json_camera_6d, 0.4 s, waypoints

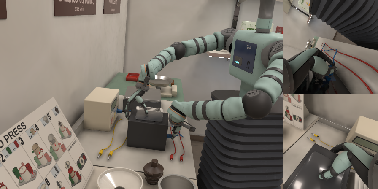R -19 90 1152, 26 94 -22, -93 31 19, 72, tips 12 -2 104, 18 82 105, 4 84 105. L 142 187 1162, -27 86 43, -35 33 -87, 0, tips 14 -32 104, 13 -51 105, 5 -36 54. Base. Camera 574, 8 -95 -31
{"right": {"position": [-0.019, 0.090, 1.152], "rotation": [-0.248, -0.153, -0.956, -0.932, 0.306, 0.193], "gripper": 0.072, "thumb": [0.012, -0.002, 0.104], "index": [0.018, 0.082, 0.105], "middle": [0.004, 0.084, 0.105]}, "left": {"position": [0.142, 0.187, 1.162], "rotation": [0.896, 0.387, -0.216, -0.354, 0.331, -0.875], "gripper": 0.000, "thumb": [0.014, -0.032, 0.104], "index": [0.013, -0.051, 0.105], "middle": [0.005, -0.036, 0.054]}, "base": [0.000, 0.000, 0.000]}

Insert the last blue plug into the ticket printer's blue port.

{"right": {"position": [-0.015, 0.092, 1.151], "rotation": [-0.251, -0.153, -0.956, -0.930, 0.311, 0.194], "gripper": 0.059, "thumb": [0.012, -0.001, 0.105], "index": [0.018, 0.080, 0.106], "middle": [0.004, 0.076, 0.105]}, "left": {"position": [0.136, 0.187, 1.160], "rotation": [0.896, 0.390, -0.214, -0.352, 0.330, -0.876], "gripper": 0.000, "thumb": [0.016, -0.055, 0.093], "index": [0.018, -0.028, 0.094], "middle": [0.005, -0.037, 0.053]}, "base": [0.000, 0.000, 0.000]}
